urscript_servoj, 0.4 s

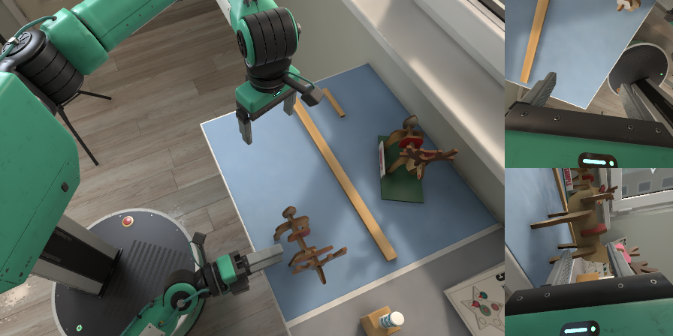R joints 22 18 -55 111 -28 -32 143, 576 77 75, 81 58 -1, 0 1 100, 55. L joints 104 59 -90 114 103 -98 21, 508 290 238, -1 -2 -100, -58 -81 2, 99. Torso joints 576. Base. Camera 612 -102 798, -17 45 -88, 96 26 -6
servoj([0.3867, 0.3074, -0.9618, 1.9440, -0.4892, -0.5499, 2.4965]) # right
rq_move(128) # right
servoj([1.8231, 1.0362, -1.5655, 1.9937, 1.7956, -1.7032, 0.3579]) # left
rq_move(27) # left
set_torso([0.576])
set_base([0.000, 0.000, 0.0000])

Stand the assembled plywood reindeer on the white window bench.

servoj([0.3753, 0.3959, -0.9709, 2.1445, -0.4187, -0.6744, 2.4500]) # right
servoj([1.8219, 1.0364, -1.5662, 1.9928, 1.7943, -1.7024, 0.3566]) # left
set_base([0.000, 0.000, -0.0005])
